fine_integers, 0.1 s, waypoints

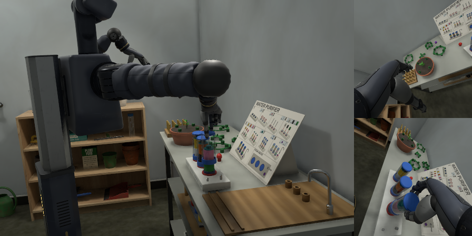R 434 -188 200, 0 -1 -100, 69 73 -1, 49, tips 15 15 124, 24 78 125, 6 79 125, -10 43 56, -22 42 51. L 403 378 427, 0 0 -100, -98 18 0, 96, tips 15 12 123, 21 -106 124, 4 -106 125, -13 -107 122, -28 -104 102. Base. Camera -261 -1140 502, 50 85 -20, 86 -51 -5
43371,-18831,19961,11633,29144,-132,4887,1475,1458,12411,2357,7823,12527,563,7867,12523,-988,4294,5571,-2197,4207,5109,40350,37820,42684,-20130,24087,34,9600,1510,1200,12309,2106,-10567,12423,401,-10621,12529,-1251,-10689,12155,-2812,-10439,10221,0,0,0

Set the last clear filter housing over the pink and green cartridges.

43328,-18822,16859,11741,29147,-47,3495,1580,3212,12130,2266,6912,12422,585,6944,12284,-998,4318,5549,-2133,4124,5069,40336,37835,42680,-20177,24079,-9,9600,1510,1200,12309,2106,-10567,12423,401,-10621,12529,-1251,-10689,12155,-2812,-10439,10221,-2,2,-2
